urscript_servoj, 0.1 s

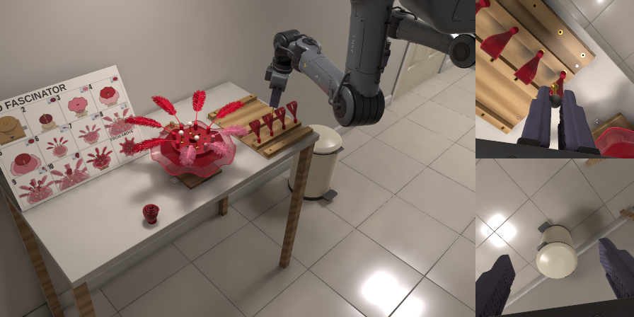R joints 16 -4 -14 73 4 -90 11, 510 -126 962, 0 0 -100, 0 100 0, 94. L joints -23 1 5 116 19 -89 41, 308 316 982, 8 6 -100, -89 45 -4, 14. Torso joints 680. Base. Camera -804 737 1703, 75 -21 -63, -23 -97 5
servoj([0.2713, -0.0732, -0.2501, 1.2813, 0.0705, -1.5622, 0.1899]) # right
rq_move(0) # right
servoj([-0.4028, 0.0169, 0.0802, 2.0325, 0.3284, -1.5505, 0.7102]) # left
rq_move(216) # left
set_torso([0.680])
set_base([0.000, 0.000, 0.0000])

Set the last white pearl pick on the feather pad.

servoj([0.2719, -0.0727, -0.2511, 1.2811, 0.0708, -1.5620, 0.1904]) # right
servoj([-0.4158, -0.0435, 0.2678, 2.1162, 0.2213, -1.5975, 0.4480]) # left
rq_move(220) # left
set_base([0.000, 0.000, 0.0001])
